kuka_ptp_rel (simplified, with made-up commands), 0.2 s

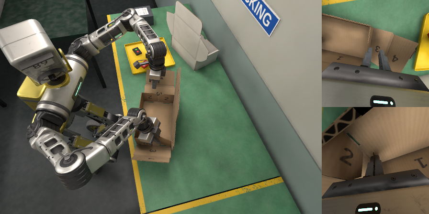R joints 122 32 -121 109 85 -68 90, 493 -144 26, 42 -10 -90, 24 97 0, 2. L joints 114 31 -95 89 -63 97 -118, 440 108 120, -8 -7 -99, -4 100 -7, 20. Torso joints 219. Base. Camera 537 -459 881, -6 50 -86, 99 12 1

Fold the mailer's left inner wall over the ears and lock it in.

R: PTP_REL {A1 0.00, A2 -0.07, A3 0.01, A4 -0.03, A5 0.02, A6 -0.03, A7 0.02}
R: GRIP(0.0)
L: PTP_REL {A1 2.07, A2 8.80, A3 3.27, A4 2.19, A5 -2.05, A6 -1.12, A7 -5.27}
L: GRIP(40.0)
